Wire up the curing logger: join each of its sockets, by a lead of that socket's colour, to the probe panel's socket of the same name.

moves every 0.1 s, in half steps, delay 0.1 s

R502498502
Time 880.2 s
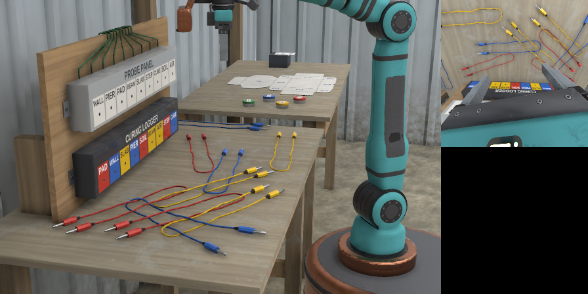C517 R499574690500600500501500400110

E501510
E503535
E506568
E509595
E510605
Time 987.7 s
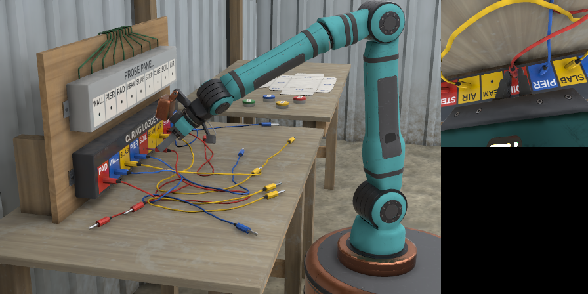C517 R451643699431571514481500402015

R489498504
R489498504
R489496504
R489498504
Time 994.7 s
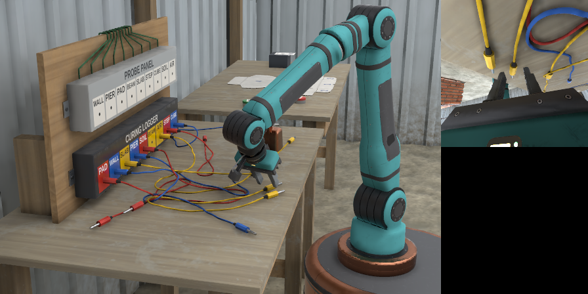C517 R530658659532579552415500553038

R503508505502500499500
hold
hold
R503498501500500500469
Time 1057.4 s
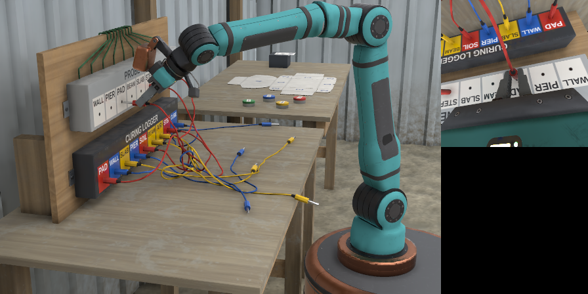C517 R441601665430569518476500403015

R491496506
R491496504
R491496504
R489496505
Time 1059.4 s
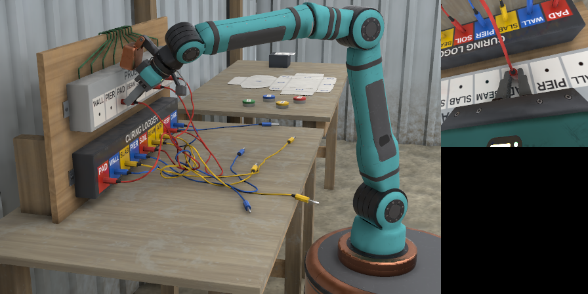C517 R434600667431570518475500403015

R500498502
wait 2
R502500501501500504500
R504498501
hold
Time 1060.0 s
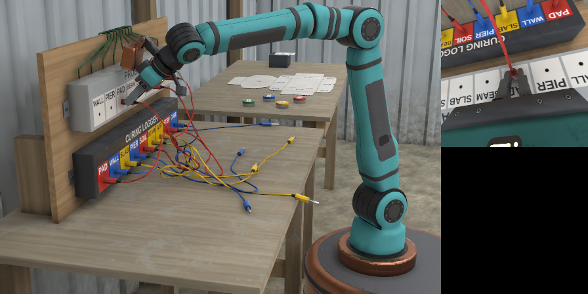C517 R434600667430570518475501403015

hold
R502496501
hold
hold
hold
R502496501
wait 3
R502496501500500500540
R502496501500500500540
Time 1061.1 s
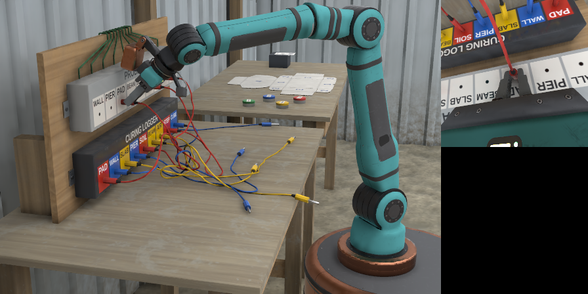C517 R434600667430569518475501403015

R502496501500500500540
R502498501500500500525
hold
hold
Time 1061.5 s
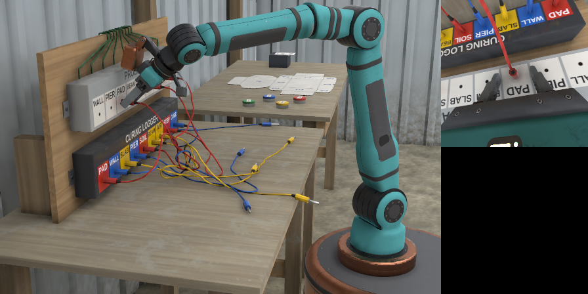C517 R434600667430569519475501403062

R507494502498498500500
R520480497498490500500
R545466489498480500500
R582464474500456500500
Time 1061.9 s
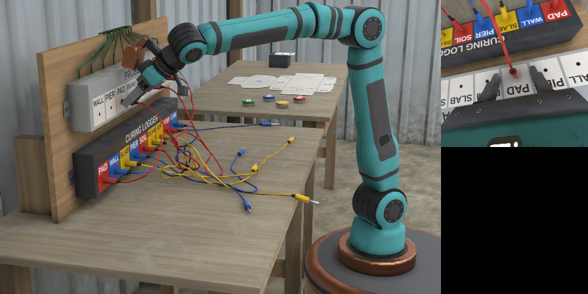C517 R436598666430570515480500402062

R613478463500436500500
R628502458500422498500
R629522457498420498500
R621536457498420498500
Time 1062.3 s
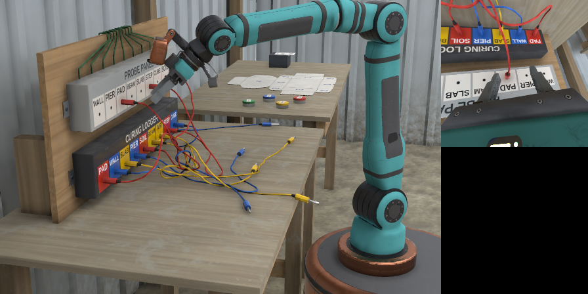C517 R457597659430570485521501402062

R618540458498422498500
R616542458499422497500
R619544458499422497500
R624546456499418497500
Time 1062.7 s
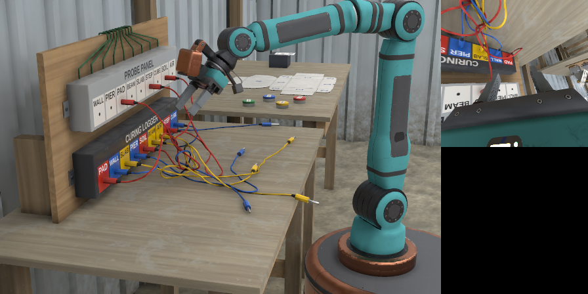C517 R477605651445571455563501423062

R632548453501412498500
R640550450500406497500
R636548453500408497500
R621542459501416497500
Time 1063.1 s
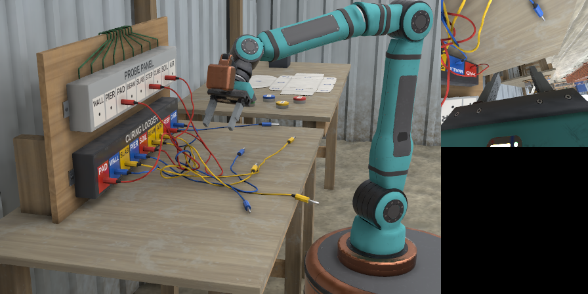C517 R501614643476572435594501466062

R587530471501434497500
R555518481500452498500
R527508493500472498500
hold
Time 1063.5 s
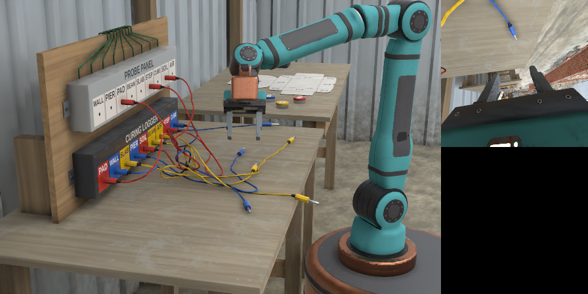C517 R512619639498572431600501498062

hold
hold
R502500498500498498470
R504514482500496500500
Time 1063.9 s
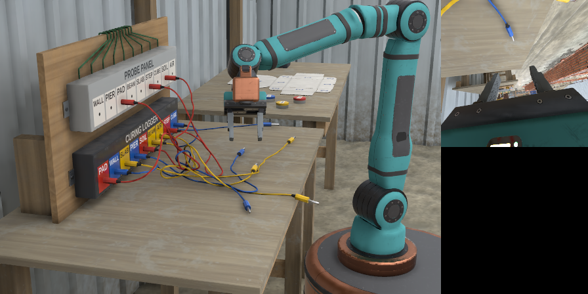C517 R513619639500572431600500500055

R506532460500492500500
R511556434500488500500
R512572418500484498500
R514584413500482500500
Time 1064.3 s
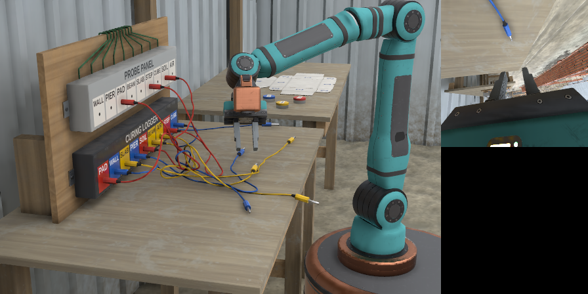C517 R514625631504572431600500505032

R511592423498482500500
R507600469498486500500
R498604516
R495598544
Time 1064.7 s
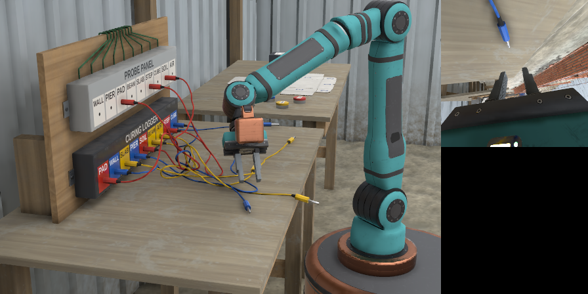C517 R515645621511572431599500516032

R495586544
R497568530
R499548516
R501524508
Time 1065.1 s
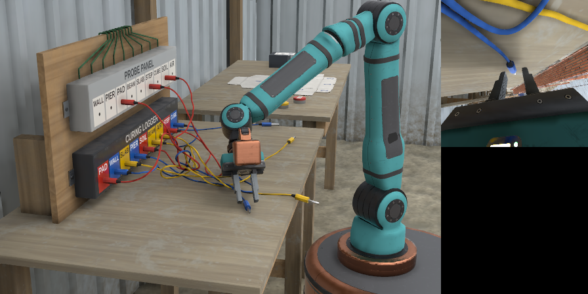C517 R514659626511572431599499516032

R501508504
hold
hold
R502500502502500500475
hold
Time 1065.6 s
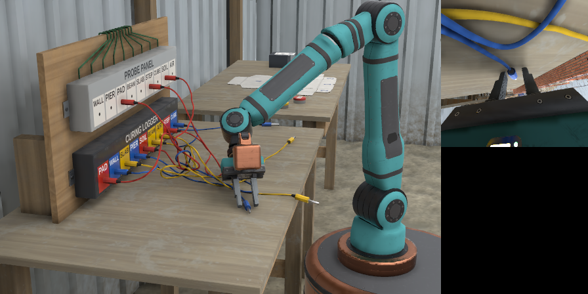C517 R514660627511571431599500516031

hold
hold
R502486498
R503464492
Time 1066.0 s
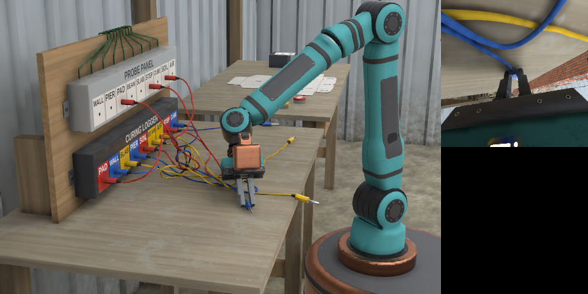C517 R514660627511572431599500516014

R506430477
R509398457
R490380450498520500500
R450378459498554500500
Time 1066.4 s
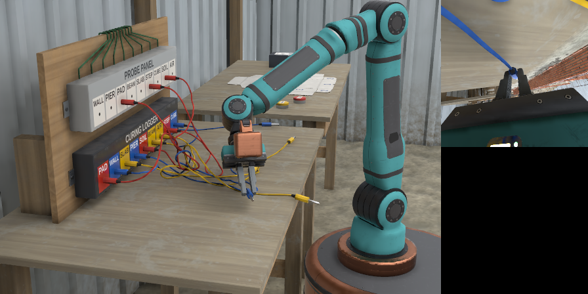C517 R515648622511572432599500516014

R412390482498584500500
R388408503498594502500
R381424515498594502500
R387438519499584502500
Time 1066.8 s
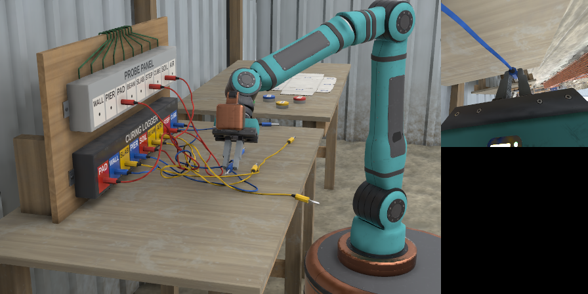C517 R497628619475572436593499463014

R398444519499578503500
R405446519500572504500
R408450519501568504500
R408452517501566501500
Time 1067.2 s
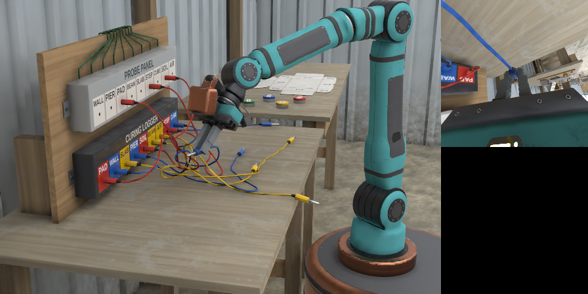C517 R479619622449572453567499426014

R407450518501568501500
R403448520502572501500
R390442525501582503500
R375438528501590503500
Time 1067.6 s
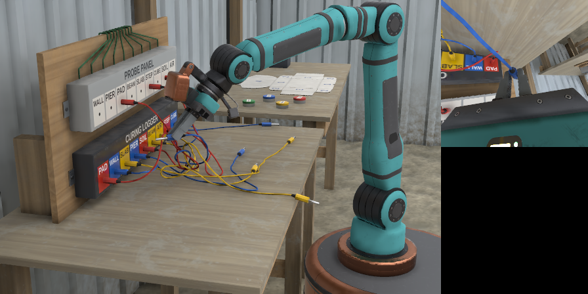C517 R462610624434572478531499405014

R369442529501588503500
R373450531502578502500
R399466529502558502500
R426478524502538502500
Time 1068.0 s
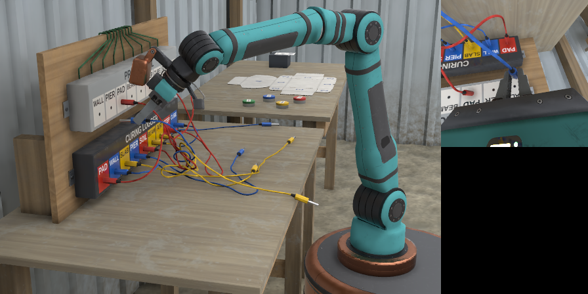C517 R440601629432572511483499401014

R458490515502520502500
R479494509
hold
R499498504
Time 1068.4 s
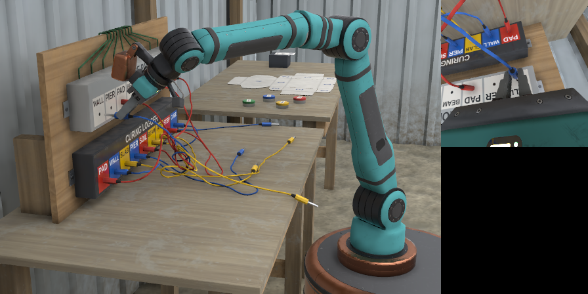C517 R434600631432571518475500403014

hold
hold
R502498501
hold
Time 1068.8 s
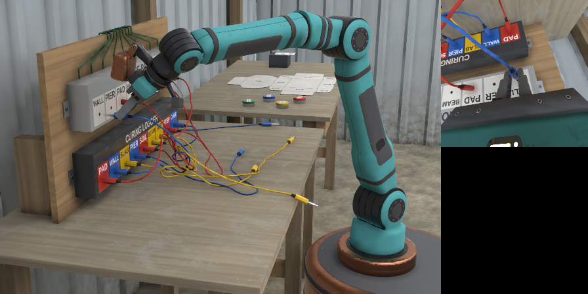C517 R434600631432572518475500403014

hold
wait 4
R497496503500502500500
R493494504498504501500
R489494505
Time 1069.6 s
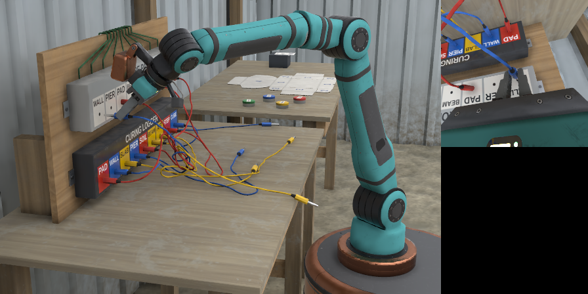C517 R434600631432572518474500403014

R489496507
R490496507
R490496507
R489494505
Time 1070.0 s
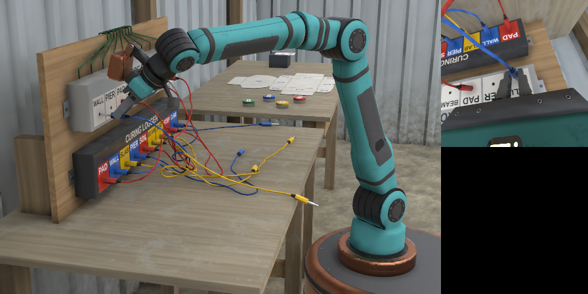C517 R431600631433572519473500404014

R489496505
R489496505
R489498505
R491496505
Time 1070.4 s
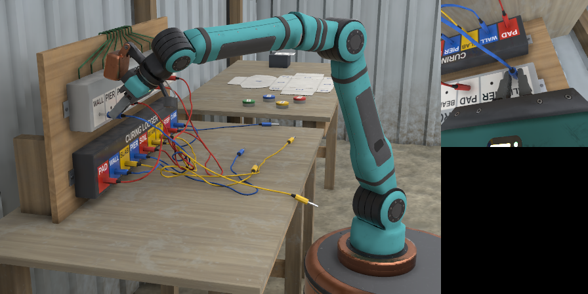C517 R429600632433572518473499404014

R489496505
R487498506
R485498506501500502500
R487498506
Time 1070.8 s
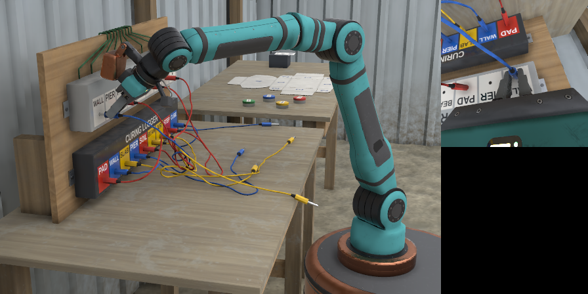C517 R427600632433572518473500404014

R487498506
R485498506
R482500509501500502500
R482500509
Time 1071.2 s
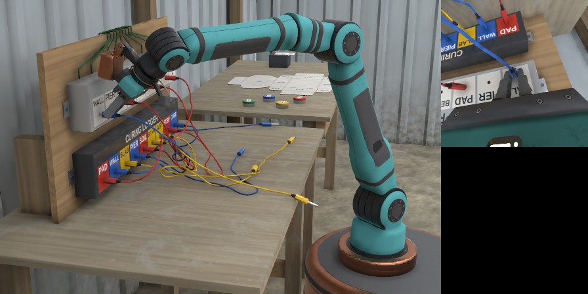C517 R426600633433572519473500404014

R482500509
R482500509
R484500509
R483500507
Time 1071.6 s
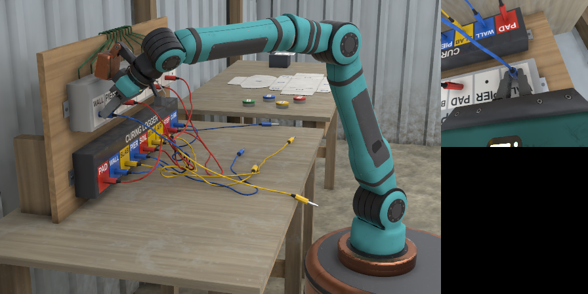C517 R424600633433572519473500404014

R501498502500500500500
R501498502501500502500
hold
hold
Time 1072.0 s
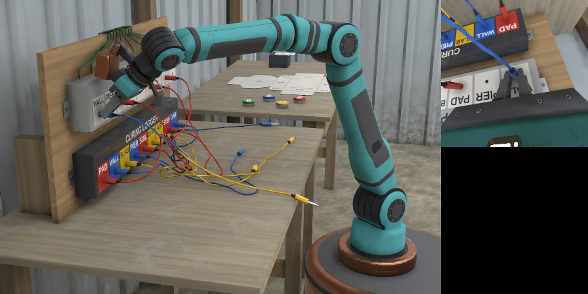C517 R424600633433572519473500404014

hold
hold
R502500506
R504498505
R505498505501502502500
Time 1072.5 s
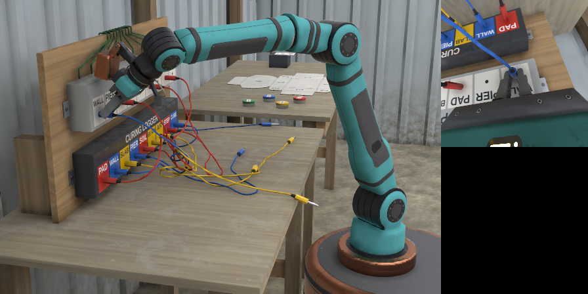C517 R424600633433572518473500404014

hold
hold
hold
R502496501500500500500
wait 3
R503496503500500500540
R503496503500500500540
